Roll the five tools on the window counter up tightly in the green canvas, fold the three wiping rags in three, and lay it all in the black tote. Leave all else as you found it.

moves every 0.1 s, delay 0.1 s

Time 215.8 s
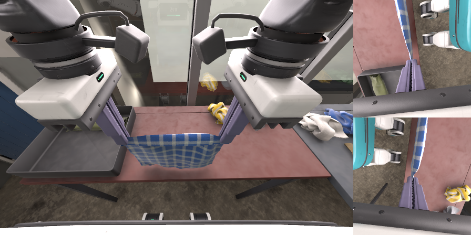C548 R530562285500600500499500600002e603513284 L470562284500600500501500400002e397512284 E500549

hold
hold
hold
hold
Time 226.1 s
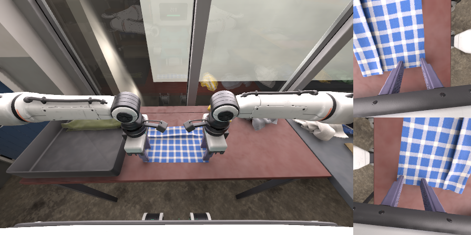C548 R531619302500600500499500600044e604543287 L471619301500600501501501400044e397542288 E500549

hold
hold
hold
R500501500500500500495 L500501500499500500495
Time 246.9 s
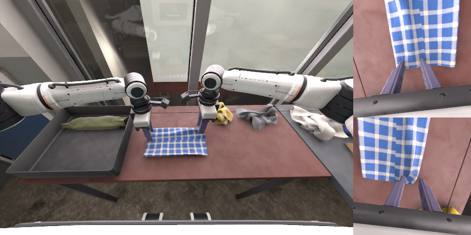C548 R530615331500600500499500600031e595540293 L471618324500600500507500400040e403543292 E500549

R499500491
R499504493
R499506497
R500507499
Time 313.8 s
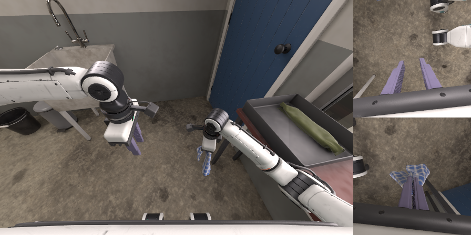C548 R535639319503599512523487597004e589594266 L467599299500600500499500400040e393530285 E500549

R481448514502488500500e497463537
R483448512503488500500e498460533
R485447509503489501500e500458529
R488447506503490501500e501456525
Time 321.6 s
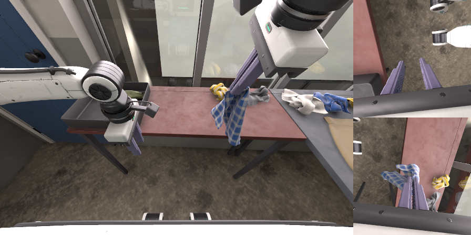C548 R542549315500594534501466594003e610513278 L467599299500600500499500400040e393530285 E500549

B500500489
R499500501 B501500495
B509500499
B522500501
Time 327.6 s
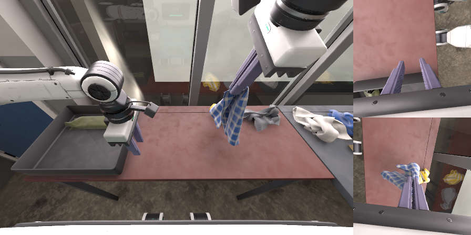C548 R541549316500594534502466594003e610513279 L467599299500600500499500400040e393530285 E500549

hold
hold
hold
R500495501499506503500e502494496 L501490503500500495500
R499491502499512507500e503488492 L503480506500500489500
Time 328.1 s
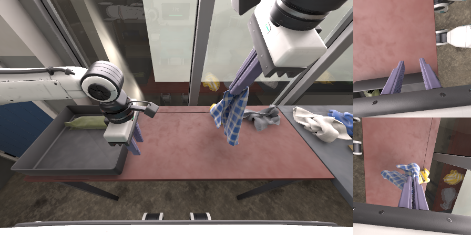C548 R541549316500594534502466594003e610513279 L467599299500600500499500400040e393530285 E500549

R499489502499514508500e503490493 L503477507500500487500
R499489501499514508500 L504479507500500487500
R499490502499514508500 L504480507500500487500
R499490502499515508500 L504481507500500487500
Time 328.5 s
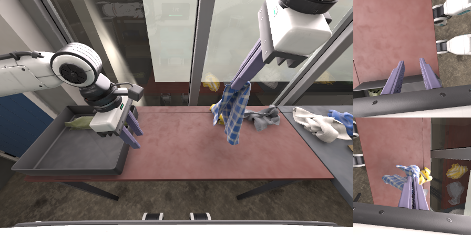C548 R541545316496594533523469592003e611509276 L468591302518598500499500400040e385530278 E500549

R499490502498515508500 L504482507500499487500
R500489502498514508500 L505484507500499488500
R500489502499514508500 L505486507500500488500
R499489502499514508500 L505488507500500487500
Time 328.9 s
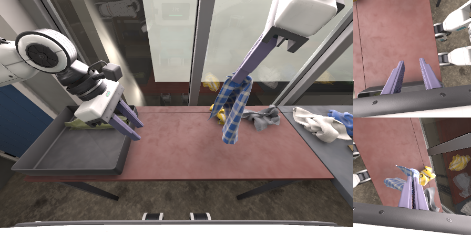C548 R541541317492594532546475585003e612508275 L470583305536593500500500400040e379532272 E500549

R499490502499514508500 L505490507500500487500
R499490502499514508500 L505491507500500488500
R499490502499514508500 L506491507500500488500
R499489501498514508500 L506492507500500488500
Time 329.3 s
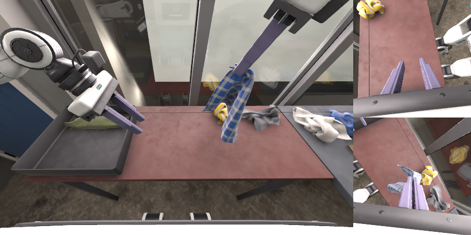C548 R540536318487594533566483573003e612507274 L473578308553585500499500400040e375535267 E500549

R499489501499514508500e502495494 L506492507500500488500
R500490502499514508500 L506492508500500488500
R499490502499514508500 L506493507500500488500
R499489502498514508500 L507493507500499488500e497504494
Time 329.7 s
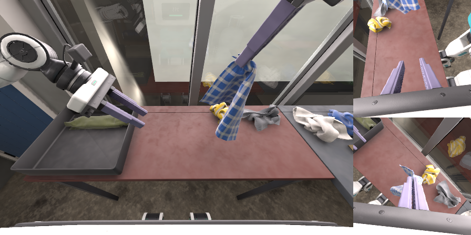C548 R540531319483592535582494557003e613505272 L475574311568573499499500400040e373538263 E500549

R499490502498514508500 L507494507501499488500e498504495
R500490502499514508500 L507494507501500488500
R499489502499514508500 L507495507500500488500
R499489502499514508500 L508495508500500488500
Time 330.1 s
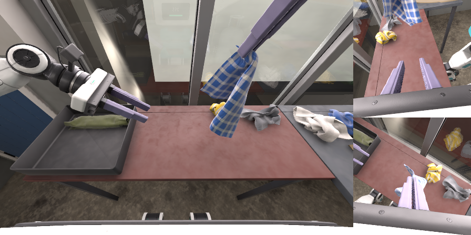C548 R540526320479591537592506538003e613504271 L478571314580560500499500400040e372540261 E500549

R499490502499514508500 L508497508500500488500
R499490502499514508500 L508498507500500488500
R499489502498514508500 L508498507500500488500
R499490502499513508500e502494496 L508498506500500489500
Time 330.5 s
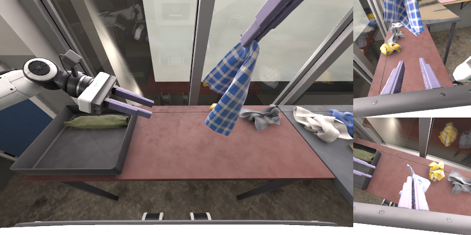C548 R539521321476589540597518518003e613502270 L482569317590544499499500400040e372545261 E500549

R500495501499508505500 L505500504500499493500
hold
R500500500500501500500
hold
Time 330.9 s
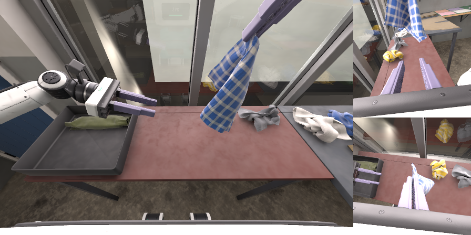C548 R539520321475587542597525505003e614502269 L484570319594534500500500400040e373549261 E500549

hold
hold
hold
hold
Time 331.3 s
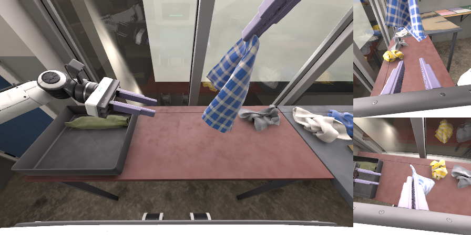C548 R539520321475587542597525505003e614502269 L484570319594534500500500400040e373549261 E500549

L500500499500501500500
hold
hold
hold
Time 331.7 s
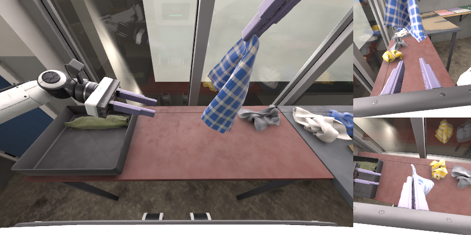C548 R539520321475587542597525505003e614502269 L484570319594534499499500400040e373549261 E500549

hold
hold
hold
hold
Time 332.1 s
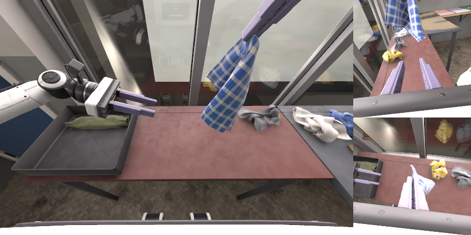C548 R539520321475587542597525505003e614502269 L484570319594534499499500400040e373549261 E500549

hold
hold
hold
hold
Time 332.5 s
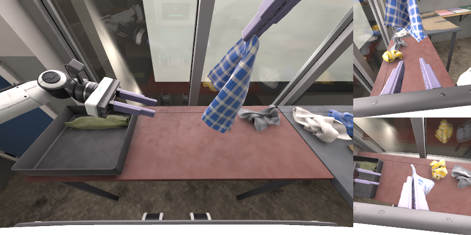C548 R539520321475587542597525505003e614502269 L484570319594534499499500400040e373549261 E500549

hold
hold
hold
hold
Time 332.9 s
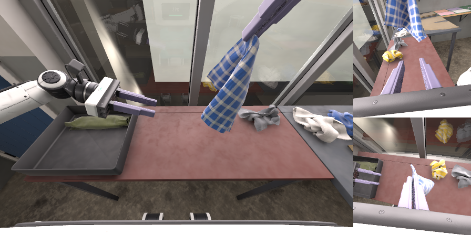C548 R539520321475587542597525505003e614502269 L484570319594534499499500400040e373549261 E500549

hold
hold
hold
hold
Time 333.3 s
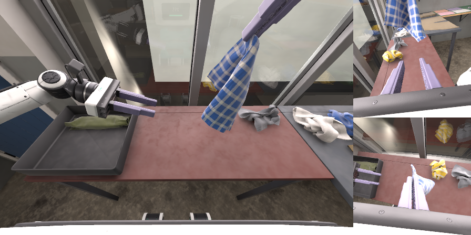C548 R539520321475587542597525505003e614502269 L484570319594534499499500400040e373549261 E500549

hold
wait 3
L511491507
L522483515500500502507
L526480518500500503500
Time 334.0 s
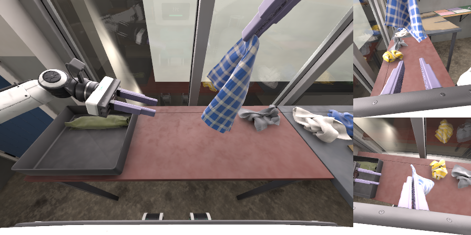C548 R539519321475587542597525505003e614502269 L486568320594534499499500400040e374549263 E500549

L525481517
L525481517500499502500
L525481517500499502513
L525480517500500502500e521486524
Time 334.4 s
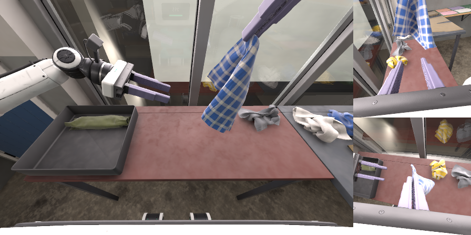C548 R539520321475587542597525505003e614502269 L497560327593538499499500400047e383546275 E500549

L524481517500500502500e522483523
L524481517501499502500
L523482516501499502500
L514488510
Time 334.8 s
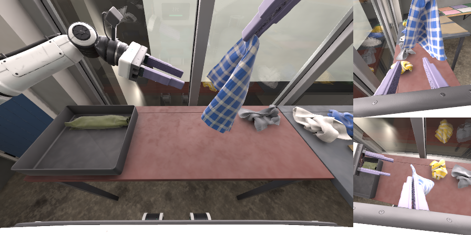C548 R539519321475587542597525505003e614502269 L508551335591541499499500400056e393539285 E500549

L505496503500500501500
hold
hold
hold
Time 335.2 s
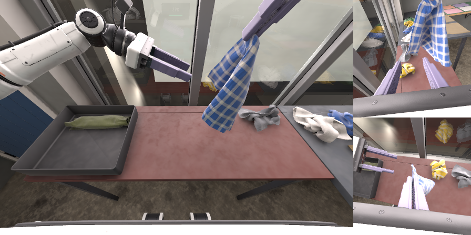C548 R539519321475587542597525505003e614502269 L512548337590543499499500400056e397537288 E500549

hold
hold
hold
L505500505500506500500
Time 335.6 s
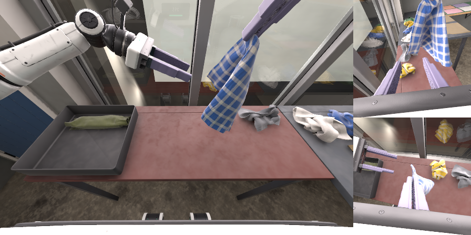C548 R539519321475587542597525505003e614502269 L512548337590543499499500400056e397537288 E500549

L510501509500512500500
L514501509500514500500
L514500506500514500500
L513500504500514500500
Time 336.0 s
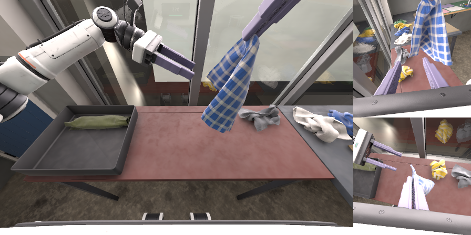C548 R539519321475587542597525505003e614502268 L516548340589543484482500402056e407538294 E500549

L514500504500514500500
L514500504500514500500
L515501501500513500500
L516504498500507500500
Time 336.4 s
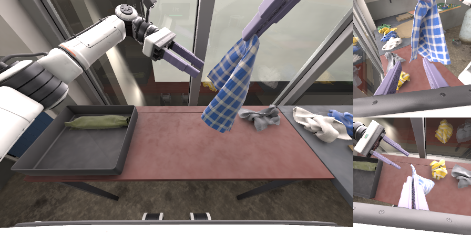C548 R539519321475587542597525505003e614502268 L522548342583542464461500408056e428536301 E500549

L517506496
L517509494e501504501
L518510492e499504501
L515509492
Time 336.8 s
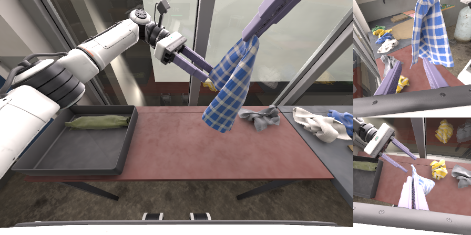C548 R539520321475587542597525505003e614502269 L530552339582542461457500410056e437536302 E500549

L510507494
L504503497
hold
hold
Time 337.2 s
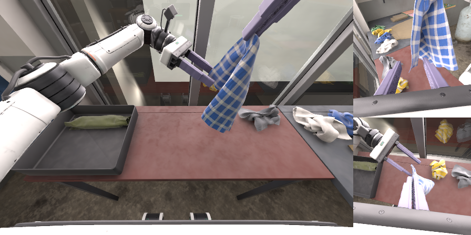C548 R539519321475587542597525505003e614502269 L534554337582542461457500410056e436537302 E500549

L500500501500500500474
hold
hold
hold
hold
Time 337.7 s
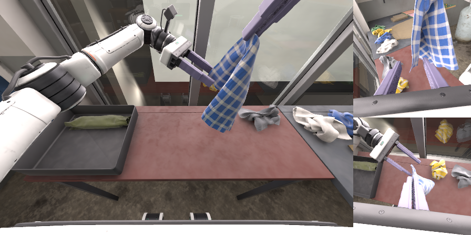C548 R539519321475587542597525505003e614502269 L534554337582542461457500410048e437537302 E500549

hold
L500500500500500500470
hold
hold
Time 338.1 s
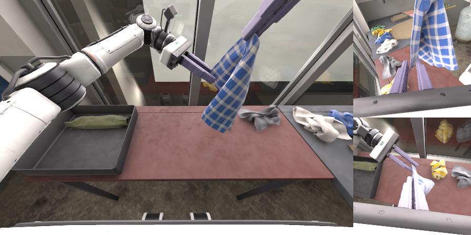C548 R539519321475587542597525505003e614502269 L534554337582542461457500410009e437537302 E500549

hold
hold
hold
hold
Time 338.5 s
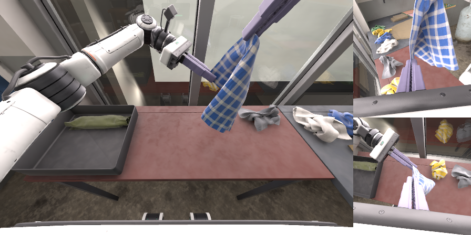C548 R539519321475587542597525505003e614502269 L534554337582542461457500410002e437537302 E500549

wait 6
R500500500500500500513
hold
hold
hold
R500500500500500500517
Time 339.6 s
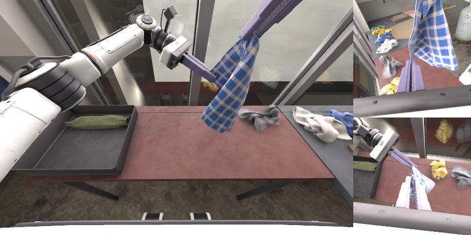C548 R539519321475587542597525505017e614502269 L534554337582542461457500409002e437537302 E500549

hold
R500500500500500500516
hold
hold
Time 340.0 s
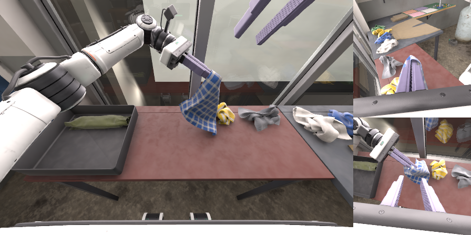C548 R539519321475587542597525505050e614502269 L534554337582542461457500409002e437537302 E500549

R504501500501495500500 L497498499502497502500
R509502500501488501500 L493495498504494504500
R515504499501484501500 L486491495505492505500
R522506500502484501506 L481488493505492506500
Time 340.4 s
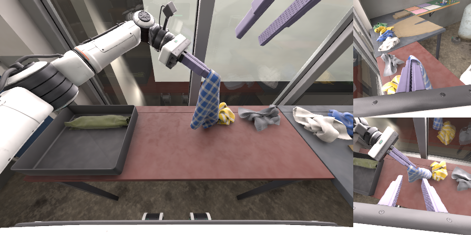C548 R541520321471587540596525514050e616504268 L532552337582546467462502408002e431536301 E500549

R526509500502484501500 L475484491504491506500
R529510500502484501500 L472481490504491505500e460480486
R528511500502485501500 L471480490505492505500
R526511500502485501500 L471480489505493506500
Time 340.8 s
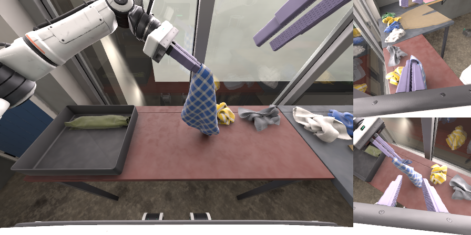C548 R552523321460585534589526538056e624514262 L522546333582555482475506403002e413530297 E500549

R521513500501484501500 L474481490504492506500
R514513500502484501500 L477483491504492506500
R507514500505485503500e508511489 L481485493504493505500
R503514500507486506500 L484487494503495505500
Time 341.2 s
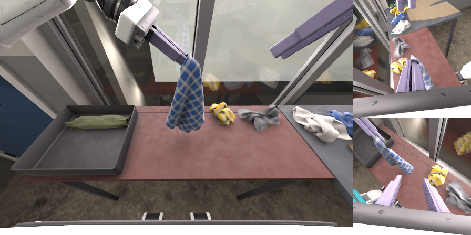C548 R561529321451583526577527558056e629521257 L510538329578563496486511402002e401521289 E500549

R500516500509486507500 L486488494502496505500
R499518500510486508500 L486488494502496505500
R498519500509486508500 L486488494502496505500
R498521500509485508500 L487488494502495504500e493485489
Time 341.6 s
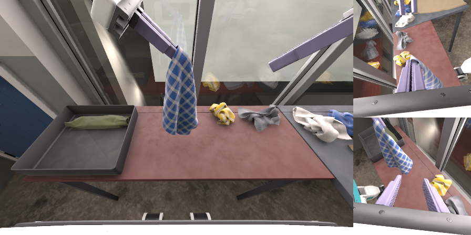C548 R561536321437574524559525577056e633528250 L504532326573568505493515401002e396516285 E500549

R497523501510485508500 L487488495502495504500
R496524500510486509500 L488488495502496505500
R494525500509486509500 L489489495502496505500
R493527500509486508500 L490489496503495505500
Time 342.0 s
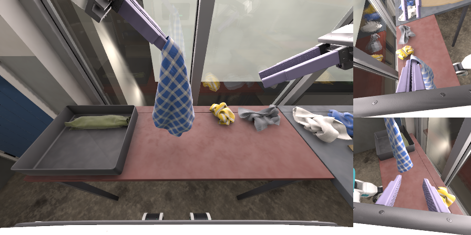C548 R560546321424562519538519591056e636534244 L498527324568573512498518402002e394510281 E500549

R491529500510486508500 L490489496503495505500
R489529500510486508500 L491490496502496504500
R487530500510485508500 L493491496502496504500
R484531500509485508500 L494491497502496505500
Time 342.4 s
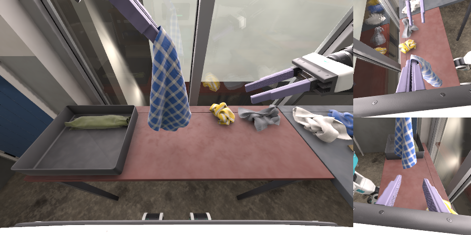C548 R556558321414549509515509598056e636538244 L493522322561576520504522402002e393505277 E500549

R489522499506491505500 L496494497502497504500
Re499500503
R500500500501500500500 L499499500
hold
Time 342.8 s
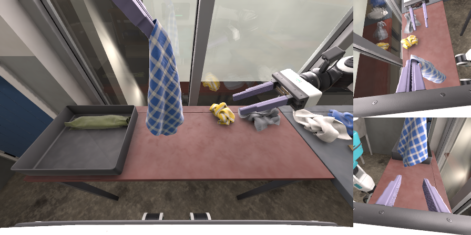C548 R552567321409542500501500600056e634542248 L492520321556579524507525403002e394502276 E500549

hold
R500500500
hold
hold
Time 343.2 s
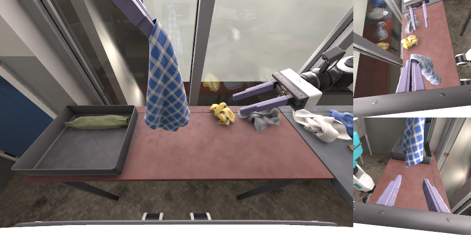C548 R552567321409542501501500600056e634542248 L492519321557579524507525403002e394502276 E500549

hold
hold
hold
hold
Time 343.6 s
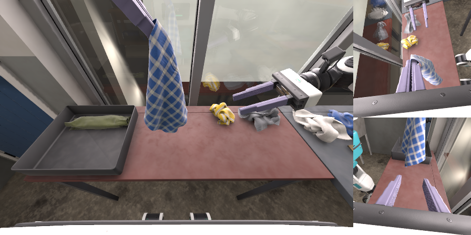C548 R552567321409542501501500600056e634542248 L492519321557579524507525403002e394502276 E500549

hold
hold
hold
hold
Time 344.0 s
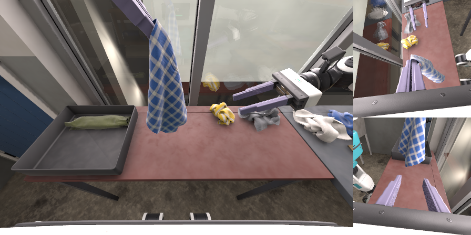C548 R552567321409542501501500600056e634542248 L492519321557579524507525403002e394502276 E500549

hold
hold
hold
hold
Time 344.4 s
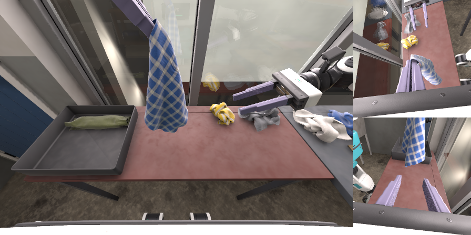C548 R552567321409542501501500600056e634542248 L492519321557579524507525403002e394502276 E500549

hold
hold
hold
hold
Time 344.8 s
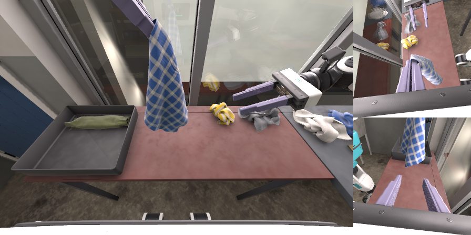C548 R552567321409542501501500600056e634542248 L492519321557579524507525403002e394502276 E500549

hold
hold
hold
hold
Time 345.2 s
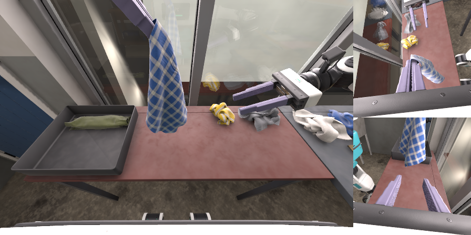C548 R552567321409542501501500600056e634542248 L492519321557579524507525403002e394502276 E500549

hold
hold
hold
hold
